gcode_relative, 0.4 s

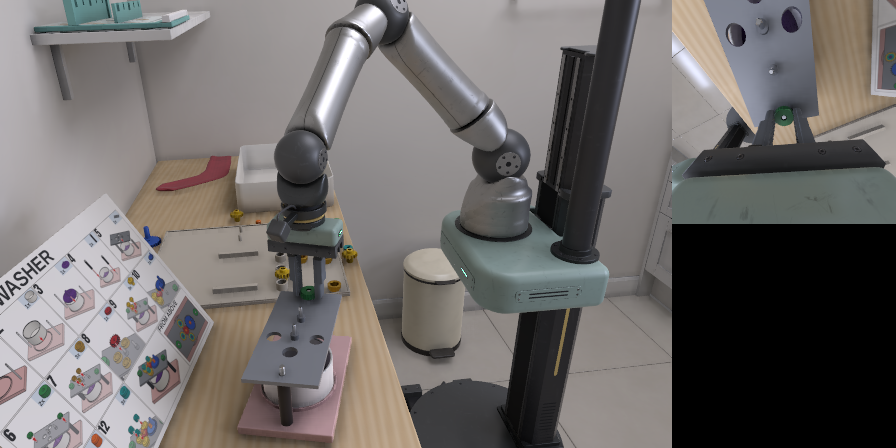R 466 273 921, 0 0 -100, 93 -38 0, 26. Base. Camera 489 995 1372, -9 -90 -42, -99 11 -3

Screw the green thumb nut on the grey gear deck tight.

G91 G1 X-0.5 Y-0.7 Z-0.2 A0.0 B0.0 C-18.6 S16.3
